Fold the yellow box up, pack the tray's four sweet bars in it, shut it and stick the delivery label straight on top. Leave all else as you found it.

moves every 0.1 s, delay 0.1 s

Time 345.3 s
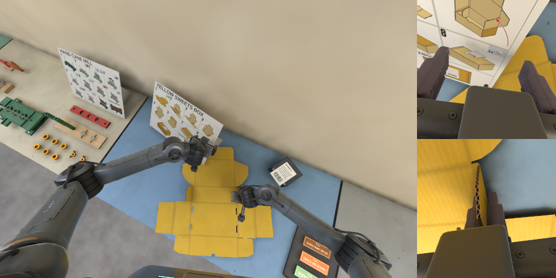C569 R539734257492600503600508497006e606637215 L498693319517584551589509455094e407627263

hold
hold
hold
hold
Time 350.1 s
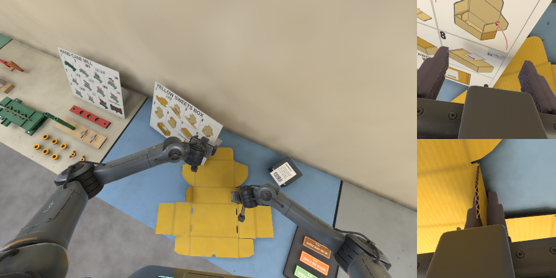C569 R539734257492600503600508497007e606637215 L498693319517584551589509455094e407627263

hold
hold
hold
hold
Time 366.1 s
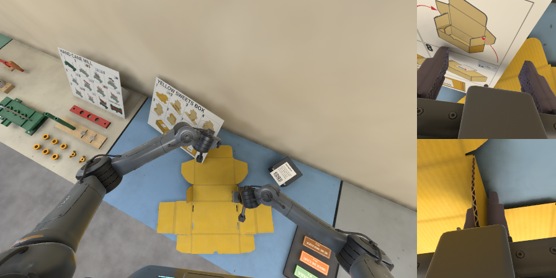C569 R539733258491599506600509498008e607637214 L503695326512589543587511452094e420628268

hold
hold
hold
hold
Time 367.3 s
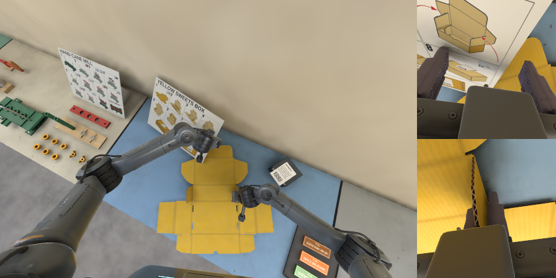C569 R539734258493600504600508498008e606637215 L503695326512589544587511452094e420628268

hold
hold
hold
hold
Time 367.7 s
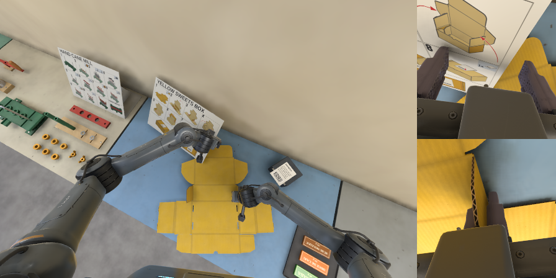C569 R539734257493600504600507498008e606637215 L503695326512589544587512453094e420628268

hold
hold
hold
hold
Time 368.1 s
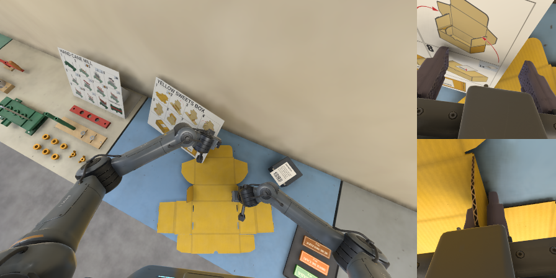C569 R539734257493600503600508498008e606638215 L503695326512589544587512452094e420628268

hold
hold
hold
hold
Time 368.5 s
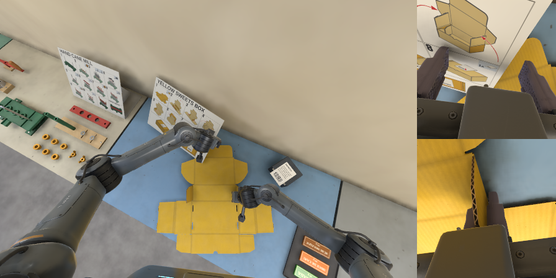C569 R539733257493600505600508498008e607637215 L503695326512589543587511452094e420628268

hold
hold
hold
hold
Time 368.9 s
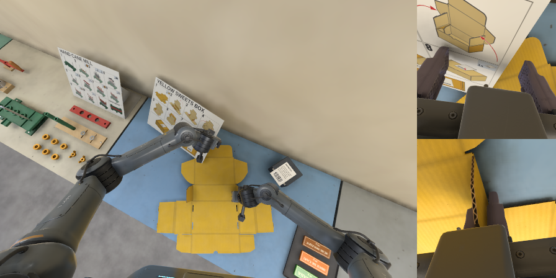C569 R539734258493600504600507498008e606637215 L503695326512589544587512452094e420628268

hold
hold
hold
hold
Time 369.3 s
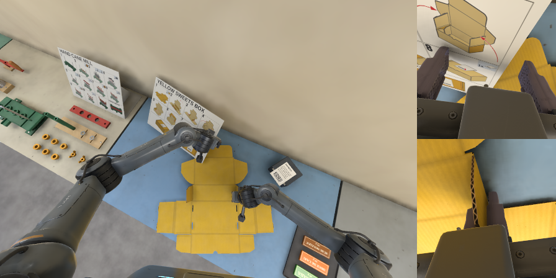C569 R539734257492600504600508498008e606637215 L503695326512589544587511452094e420628268

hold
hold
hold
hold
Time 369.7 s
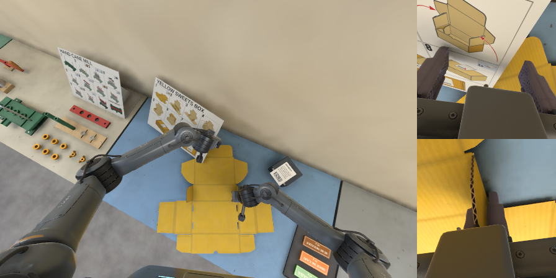C569 R539734257493600503600507498008e606637215 L503695326512589544587512452094e420628268

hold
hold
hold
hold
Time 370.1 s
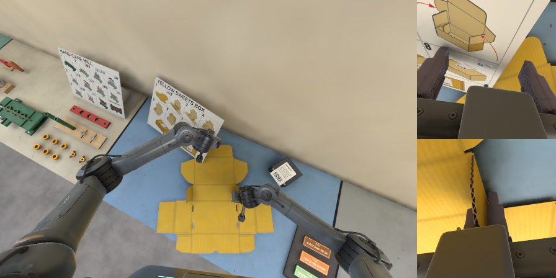C569 R539734257492600504600508498008e606637215 L503695326512589543587511452094e420628268

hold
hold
R500502499
hold
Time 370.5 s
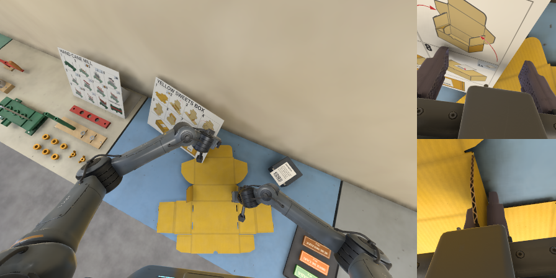C569 R539734257493600504600508498008e606637215 L503695326512589543587511452094e420628268

hold
hold
hold
hold
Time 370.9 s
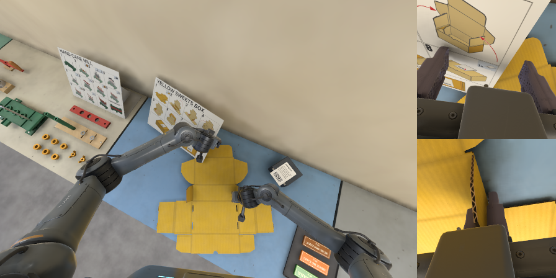C569 R539734257493600504600508498008e606637215 L503695326512589544587511452094e420628268

hold
hold
hold
hold
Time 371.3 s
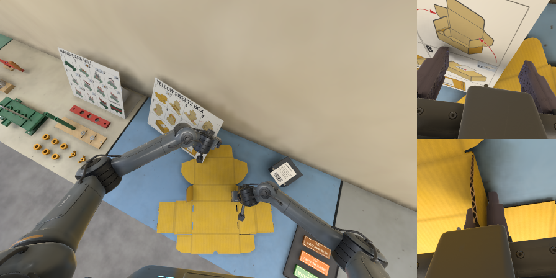C569 R539734257493600502600507498008e605638216 L503695326512589545587512453094e420628268

hold
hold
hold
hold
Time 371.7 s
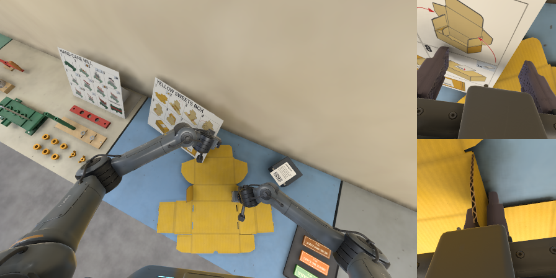C569 R539734257493600504600507498008e606637215 L503695326512589544587512452094e420628268

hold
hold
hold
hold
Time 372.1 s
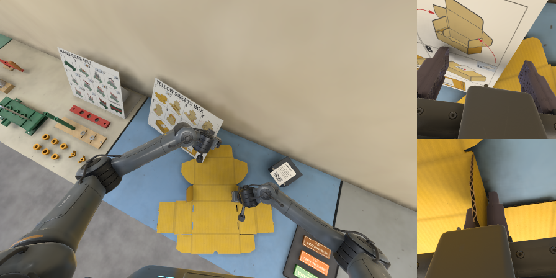C569 R539734257493600503600507498008e606637215 L503695326512589545587512452094e420628268

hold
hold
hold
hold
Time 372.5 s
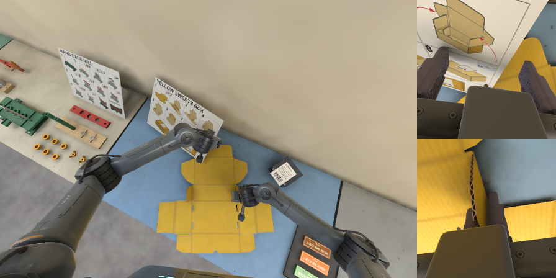C569 R539734257492600504600508498008e606638215 L503695327512589545587512452094e420628268

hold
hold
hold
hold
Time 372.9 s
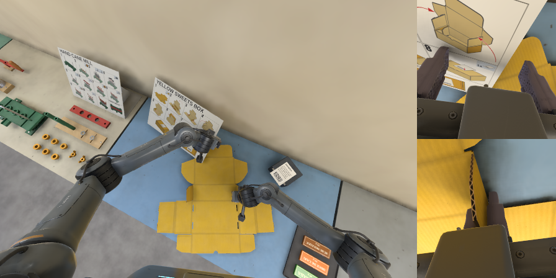C569 R539734257492600503600508498008e606637215 L503695326512589544587512452094e420628268

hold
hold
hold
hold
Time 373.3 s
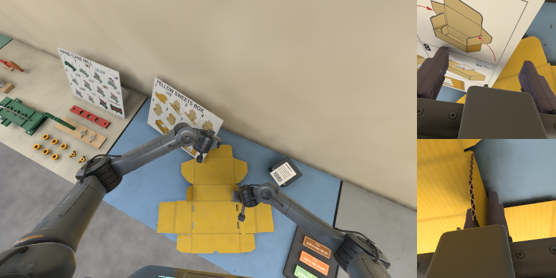C569 R539734258492600504600508498008e606637215 L503695326512589544587512452094e420628268

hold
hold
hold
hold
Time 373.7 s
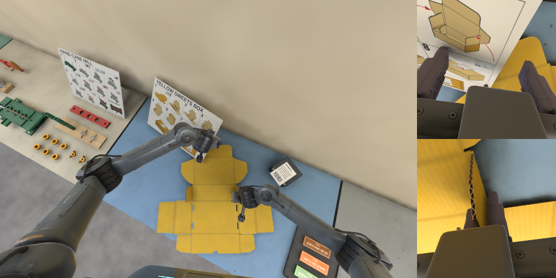C569 R539734257492600504600508498008e607637215 L503695326512589544587511452094e420628268

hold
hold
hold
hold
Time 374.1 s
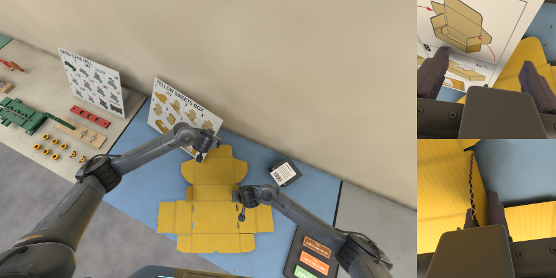C569 R539733257492600505600508498008e607637215 L503695326512589543587511452094e420628268

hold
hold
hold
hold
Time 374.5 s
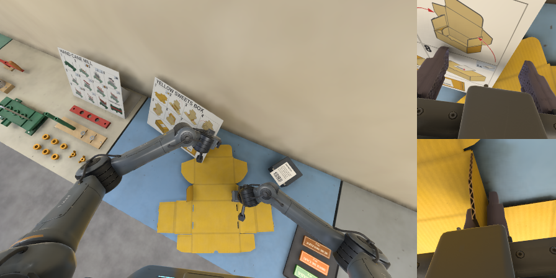C569 R539734258493600503600507498008e606637215 L503695326512589544587512452094e420628268

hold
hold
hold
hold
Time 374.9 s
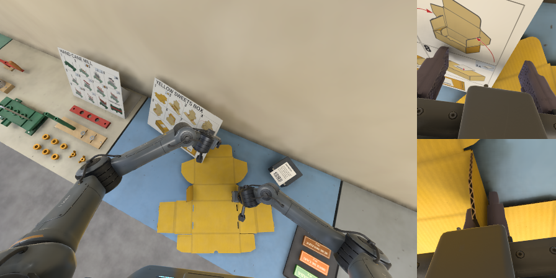C569 R539734257492600504600508498008e606637215 L503695326512589544587512452094e420628268

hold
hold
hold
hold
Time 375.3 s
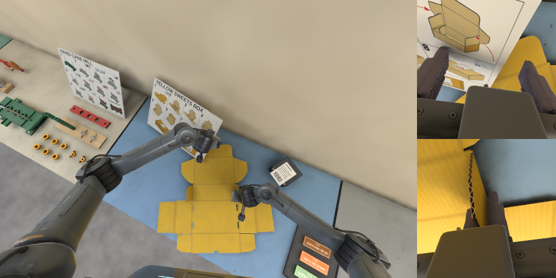C569 R539734258493600503600507498008e606637215 L503695326512589544587512452094e420628268

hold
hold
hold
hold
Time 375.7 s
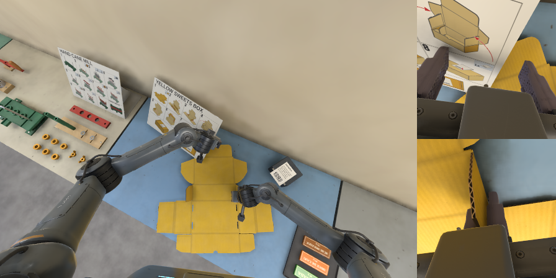C569 R539734257493600503600507498008e606638215 L503695326512589544587512453094e420628268

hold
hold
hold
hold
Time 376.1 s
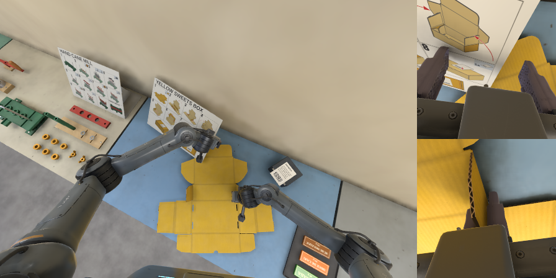C569 R539734257493600503600507498008e606637215 L503695326512589544587512452094e420628268

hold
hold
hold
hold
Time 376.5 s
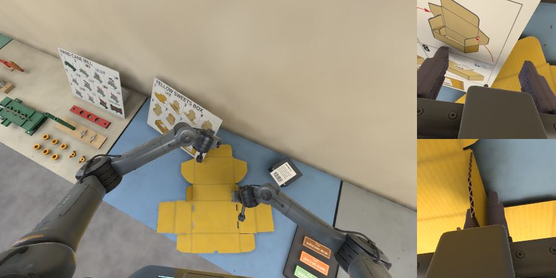C569 R539734258492600504600508498008e606637215 L503695326512589544587512452094e420628268

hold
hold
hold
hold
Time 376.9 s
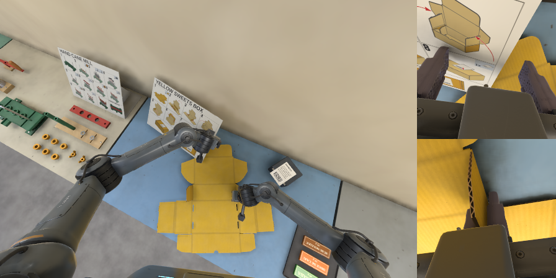C569 R539734258493600503600507498008e605638215 L503695326512589544587512452094e420628268

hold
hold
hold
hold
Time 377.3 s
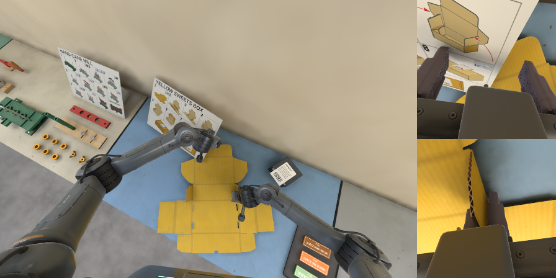C569 R539734258493600504600507498008e606637215 L503695326512589544587512452094e420628268

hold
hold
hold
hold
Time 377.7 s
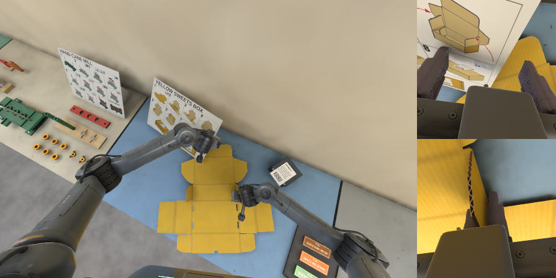C569 R539734258493600502600507498008e605638215 L503695326512589545587512452094e420628268

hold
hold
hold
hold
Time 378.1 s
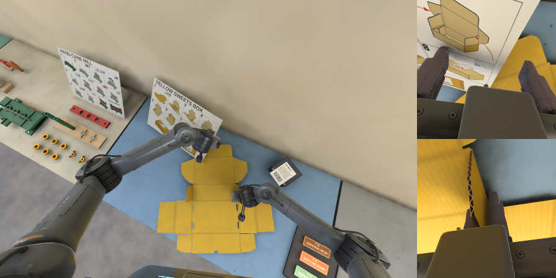C569 R539734257493600503600507498008e606637215 L503695326512589544587512452094e420628268

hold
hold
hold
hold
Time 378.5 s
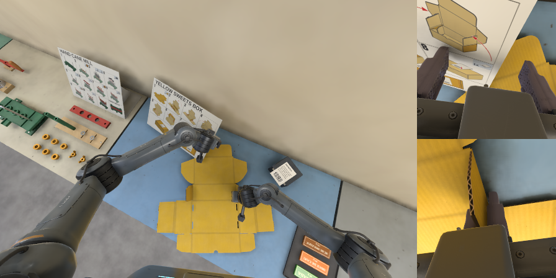C569 R539734258493600504600507498008e606637215 L503695326512589544587512453094e420628268

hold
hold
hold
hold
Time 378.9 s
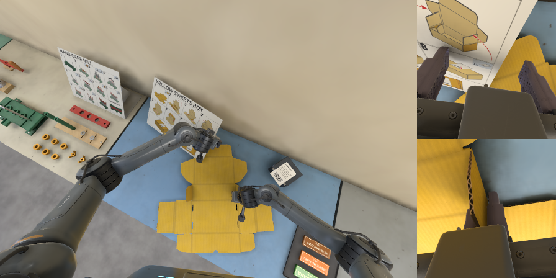C569 R539734257492600505600508498008e607637214 L503695326512589543587511452094e420628268

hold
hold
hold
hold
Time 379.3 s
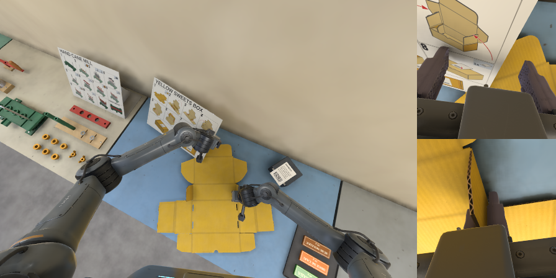C569 R539734258493600501600507498008e606637215 L503695326512589544587512452094e420628268

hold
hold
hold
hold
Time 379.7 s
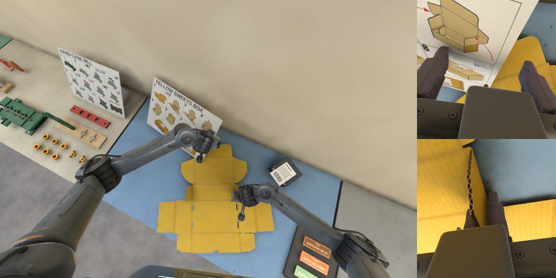C569 R539734258492600504600508498008e605638215 L503695326512589545587512452094e420628268

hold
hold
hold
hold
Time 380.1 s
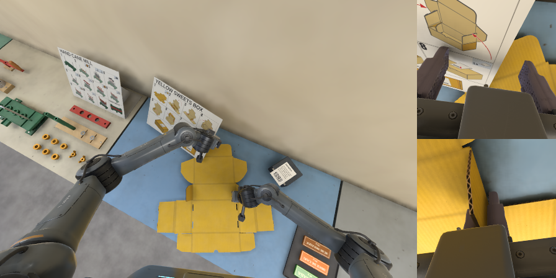C569 R539734258492600505600508498008e606637215 L503695326512589544587511452094e420628268

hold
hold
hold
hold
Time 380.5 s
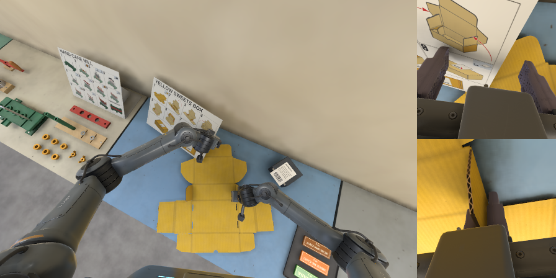C569 R539734258492600504600508498008e605638215 L503695327512589544587512452094e420628268

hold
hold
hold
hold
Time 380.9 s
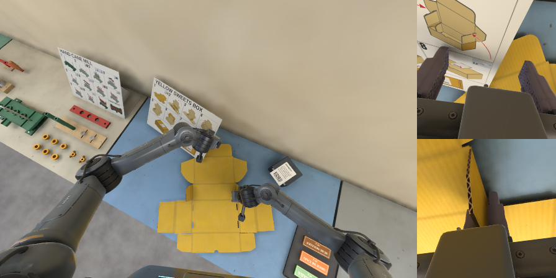C569 R539734258492600504600508498008e606637215 L503695326513589543587511452094e420628268

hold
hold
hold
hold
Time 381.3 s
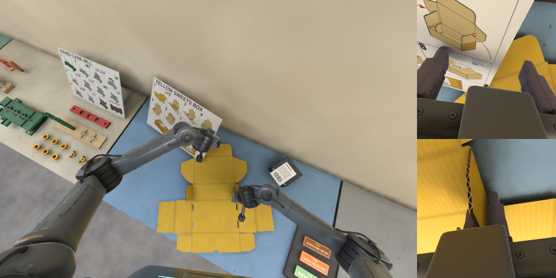C569 R539734257492600503600508498008e607637215 L503695326513589543587511452094e420628268

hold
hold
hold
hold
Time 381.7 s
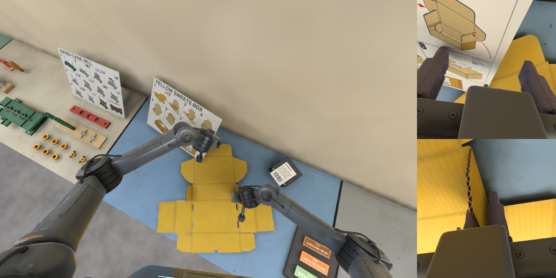C569 R539734257492600505600508498008e607637215 L503695326513589543587511452094e420628268

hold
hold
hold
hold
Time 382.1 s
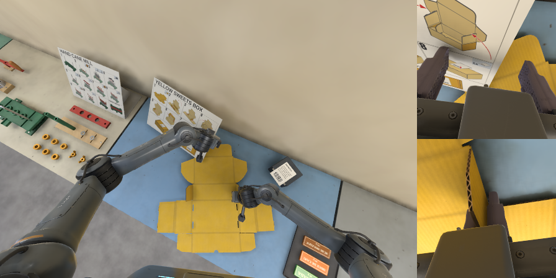C569 R539734258492600505600508498008e606637215 L503695326513589543587511452094e420628268

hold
R500502499500501499522 L500500499502500500500
R501501500 L499500498502500499500
L498501497503500499500
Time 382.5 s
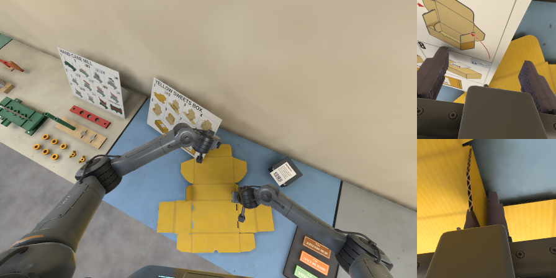C569 R539734257492600505600508499008e607637214 L503695326513589544587511453094e420628267

R502500502 L497503497503501498500
R502500504500501500500 L498503496503501498500
R500500507 L496504496502500498500
R500499509 L497503496502500497500
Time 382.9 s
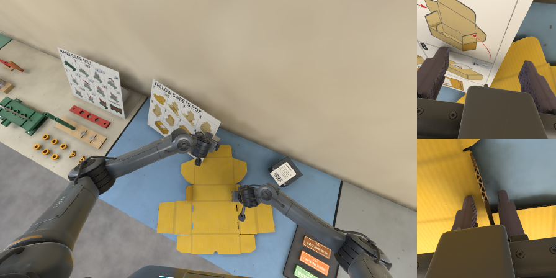C569 R539734258492600504600508498030e606637215 L502696324515586548587512453094e415628267

R500500509 L496502494503500498500
R500500508 L492498485
R501499508 L490496477501501499460
R500499509 L500501475501503497460
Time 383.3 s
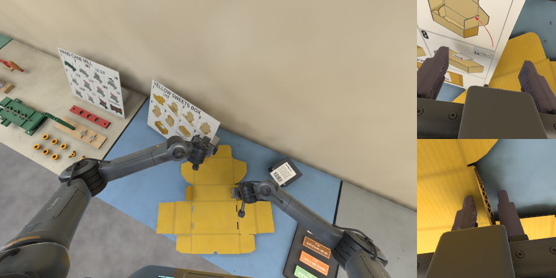C569 R539733262492600505600508498030e605638217 L499696319517584551588511453094e410627265

R500500508 L513509476502504495460
R501500505 L519515478502505494500
L518519480502505494500e502497505
L511523482503505493460
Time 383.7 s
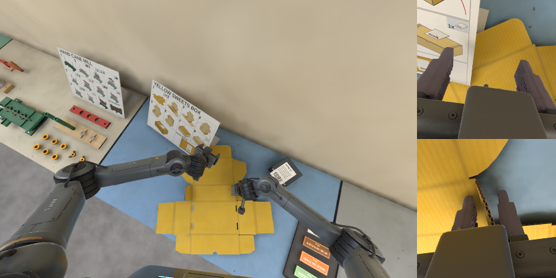C569 R540733265493600505600508498030e604638218 L504701309526582552585506448075e406627263

L504526485503506492460
L496528487503507492460
L493528489504506493460
L492529490503505493463
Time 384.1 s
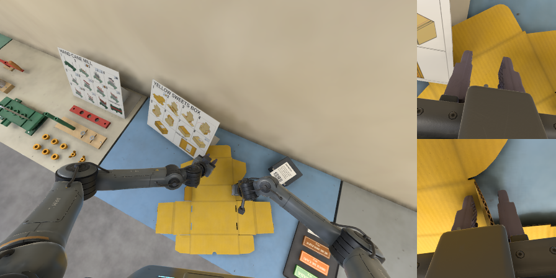C569 R540733265492600505600508498030e604638218 L505712303539576552581499441029e406626263

L493528490502505494500e499506492
L495517494502504496500e500503496
hold
hold
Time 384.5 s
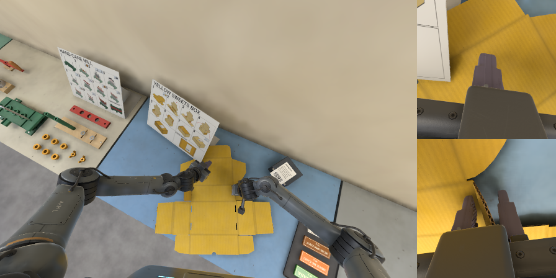C569 R540733265492600505600508498030e604638218 L503721299548571552577496436000e405629260

L500500500
hold
hold
R500500500
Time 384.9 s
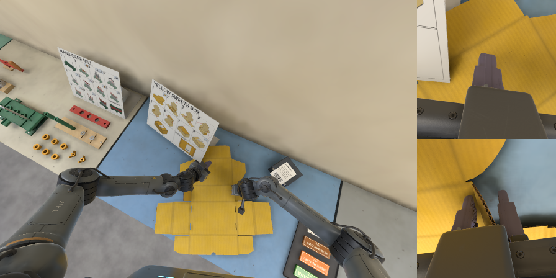C569 R539733265492600505600508498030e604638218 L503721299548571552576495436000e405629260

hold
hold
hold
hold
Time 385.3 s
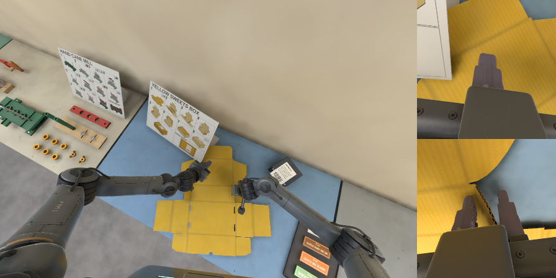C569 R540733265492600505600508498030e604638218 L503721299548571552576495436000e405629260

hold
hold
hold
hold
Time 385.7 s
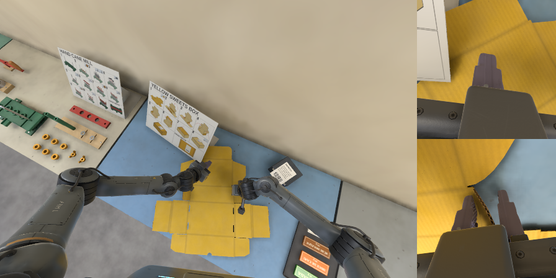C569 R539733265492600505600508498030e604638218 L503721299548571552576495436000e405629260

hold
hold
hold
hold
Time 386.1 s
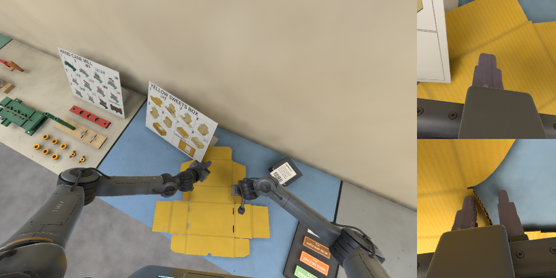C569 R539733265492600505600508498030e604638218 L503721299548571552576495436000e405629260

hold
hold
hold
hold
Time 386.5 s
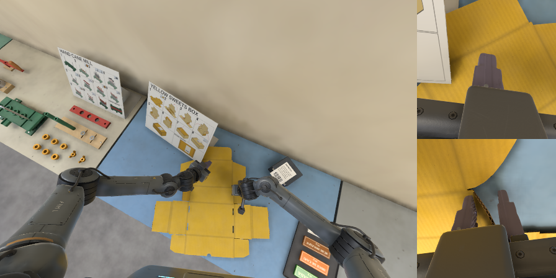C569 R539733265492600505600508498030e604638218 L503721299548571552576495436000e405629260

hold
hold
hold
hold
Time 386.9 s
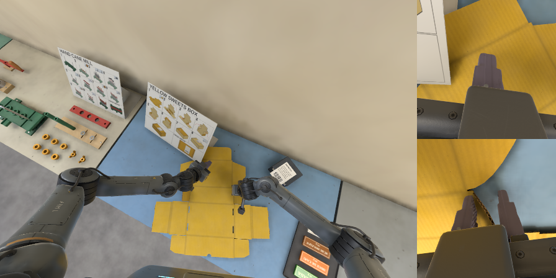C569 R539733265492600505600508498030e604638218 L503721299548571552576495436000e405629260

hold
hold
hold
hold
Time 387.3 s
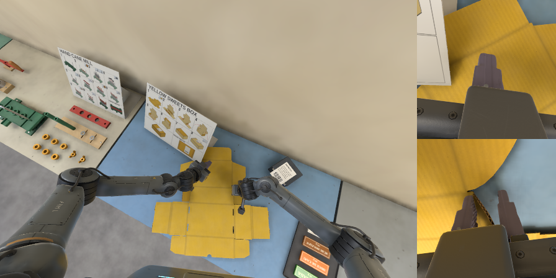C569 R539733265492600505600508498030e604638218 L503721299548571552576495436000e405629260

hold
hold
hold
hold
